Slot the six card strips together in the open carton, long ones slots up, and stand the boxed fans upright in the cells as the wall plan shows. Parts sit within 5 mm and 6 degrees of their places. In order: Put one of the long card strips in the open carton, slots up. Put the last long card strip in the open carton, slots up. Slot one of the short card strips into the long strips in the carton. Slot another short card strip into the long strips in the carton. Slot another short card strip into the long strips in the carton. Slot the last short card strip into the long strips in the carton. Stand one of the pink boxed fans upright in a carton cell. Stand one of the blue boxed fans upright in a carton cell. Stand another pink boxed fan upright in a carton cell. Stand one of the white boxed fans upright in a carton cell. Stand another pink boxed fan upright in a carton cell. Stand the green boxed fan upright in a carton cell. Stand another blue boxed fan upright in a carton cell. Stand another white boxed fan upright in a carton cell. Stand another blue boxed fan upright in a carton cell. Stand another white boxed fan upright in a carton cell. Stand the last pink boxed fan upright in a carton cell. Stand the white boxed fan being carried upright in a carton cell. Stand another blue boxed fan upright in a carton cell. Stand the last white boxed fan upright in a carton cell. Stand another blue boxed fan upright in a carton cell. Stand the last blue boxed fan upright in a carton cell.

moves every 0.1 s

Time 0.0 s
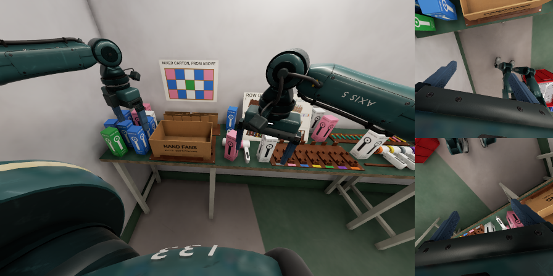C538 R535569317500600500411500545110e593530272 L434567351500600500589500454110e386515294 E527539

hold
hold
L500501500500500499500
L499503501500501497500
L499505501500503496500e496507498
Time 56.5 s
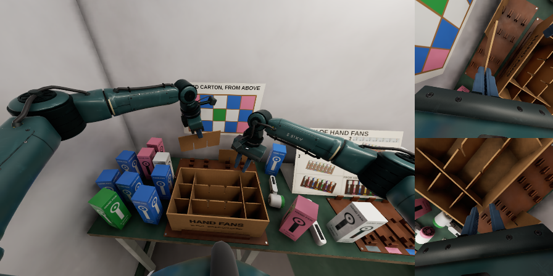C536 R531608345482598494423489563024e594556294 L492585369518595525526520406002e422531312 E505536

R500498524503519502500 L504496479496482498500
R500498525503519502500 L504497477496482498500
R501498525503518502500 L504499475497482497500
R501498525503518502500 L505500473497482497500e497492498
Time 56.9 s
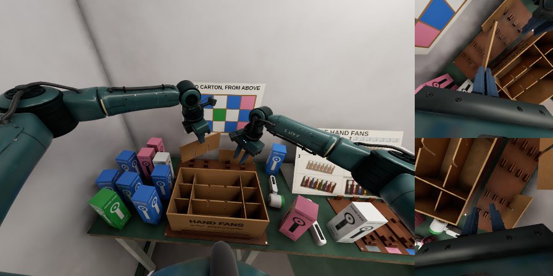C536 R532607356478598504444485582024e591556295 L493584359514596525552515416002e419529311 E505536

R501497525503518502500 L505501472496482498500
R501497525503518503500 L506502470496482498500
R501498525503518503500 L506502470496482498500
R501498524502518502500 L506501470497482498500
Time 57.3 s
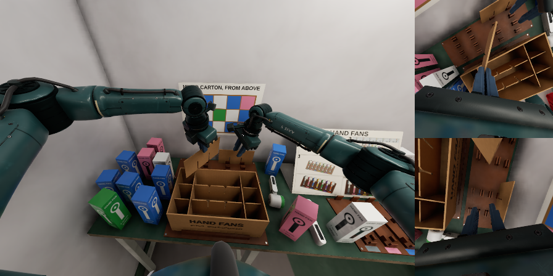C536 R532606367477596513470480593024e588556297 L496585346510597524573509432002e419527310 E505536

R502498525503518502500 L506501469497482497500
R502497525503518502500 L506502470496482497500e502493499
R502497524503518502500 L505502470496482498500
R501499520503516502500 L505501472497484498500
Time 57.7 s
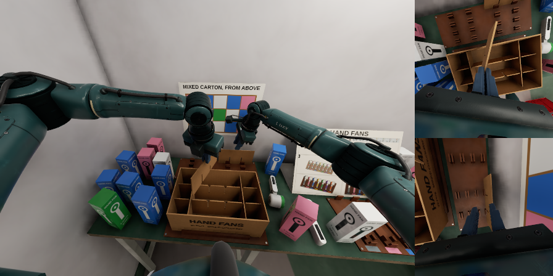C536 R533605377479595523497476597024e582555299 L498586332507597522589504454002e420524310 E505536

R501502515502513502500 L505501476497486498500
R501505510501508501500 L504502481497488499500
R500509506 L503502485498491499500
R500509503 L502503490499495499500
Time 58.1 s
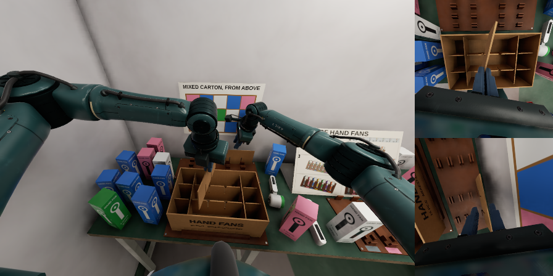C536 R533608381480594526506475597024e579555300 L499586324506598520595501469002e422523310 E505536

R500505501 L501506496
L500506499
L500503500500500500500
hold
hold
